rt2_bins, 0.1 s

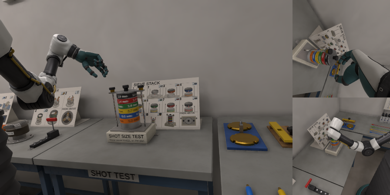R 508 -355 349, -40 -52 -76, 79 -61 0, 44, tips 15 18 124, 24 76 125, 6 76 125, -10 41 66, -22 39 60. Base. Camera -421 -513 367, 98 -5 -17, -7 -99 -11

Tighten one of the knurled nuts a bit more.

0 126 129 129 128 128 131 139 128 128 128 128 128 128 128 128 128 128 128 128 128 128 128 128 128 128
